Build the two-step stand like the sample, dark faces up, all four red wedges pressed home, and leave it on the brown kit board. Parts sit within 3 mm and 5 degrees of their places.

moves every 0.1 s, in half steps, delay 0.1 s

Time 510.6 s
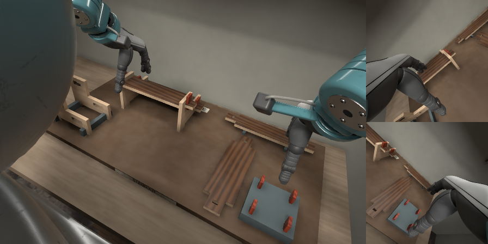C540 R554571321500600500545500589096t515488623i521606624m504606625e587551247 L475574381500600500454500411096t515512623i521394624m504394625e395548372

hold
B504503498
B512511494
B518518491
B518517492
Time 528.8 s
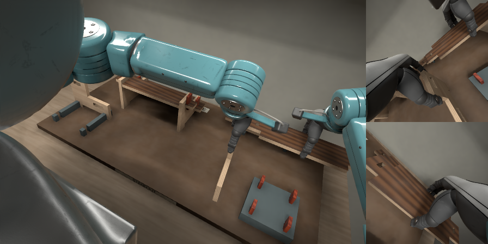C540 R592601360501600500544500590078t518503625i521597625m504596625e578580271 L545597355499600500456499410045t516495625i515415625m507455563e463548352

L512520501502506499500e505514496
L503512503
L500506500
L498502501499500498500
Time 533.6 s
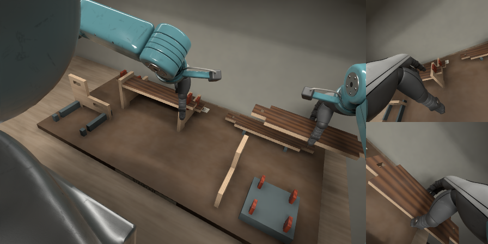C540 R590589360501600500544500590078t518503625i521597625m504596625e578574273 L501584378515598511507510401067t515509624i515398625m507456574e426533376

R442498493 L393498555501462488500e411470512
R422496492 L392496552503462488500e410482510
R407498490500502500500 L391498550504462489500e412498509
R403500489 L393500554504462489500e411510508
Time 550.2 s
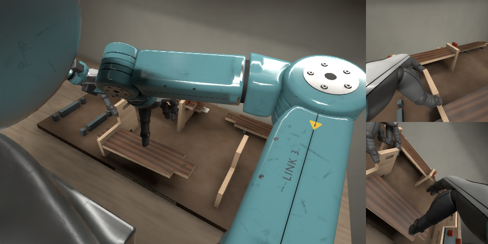C540 R498590358509599495545500589096t516492624i521602625m504603625e550537310 L464605393553580471452500412046t516496625i516416625m507455562e358551369

R605488542502500505500
R609498547502500505500
R613502550503502503500
R613502550503502503500
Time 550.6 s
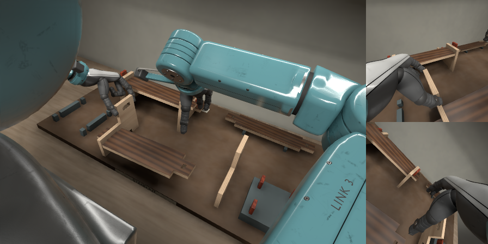C540 R521589367505600497546501589096t516492624i521602625m504603625e564541300 L465605393553580471452500412046t516496625i516416625m507455562e358551369

R612500548504502505500
R612502548502502505500
R610506549502502504500
R606514548503502503500
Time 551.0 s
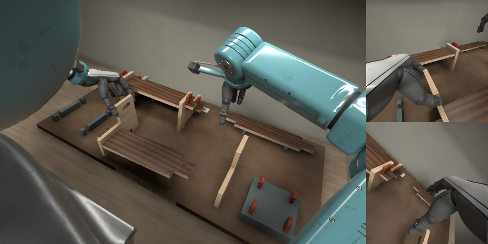C540 R545589378501600498547501588096t516492624i521602625m504603625e570545293 L465605393553580471452500412046t516496625i516416625m507455562e358551369

R601528548
R594546547503500501500
R589560545e493530514
R584570545
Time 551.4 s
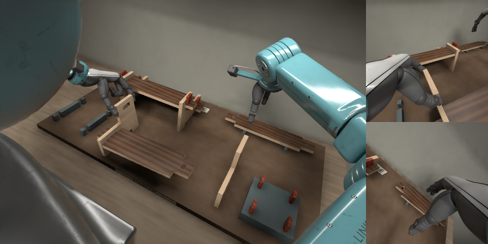C540 R567598387500600499547501588096t516492624i521602625m504603625e570552294 L464605393553580471452500412046t516496625i516416625m507455562e358551369

R576570542
R566566538
R549550530
R531536521
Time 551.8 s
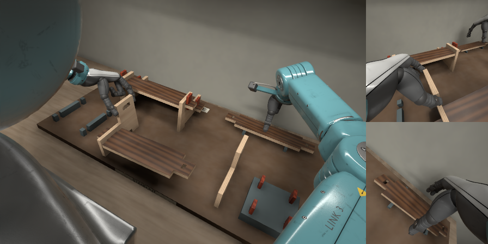C540 R582611395500600499548501588096t516492624i521602625m504603625e565559301 L465605393553580471452500412046t516496625i516416625m507455562e358551369

R515520513
R505508506
hold
R499502503
hold
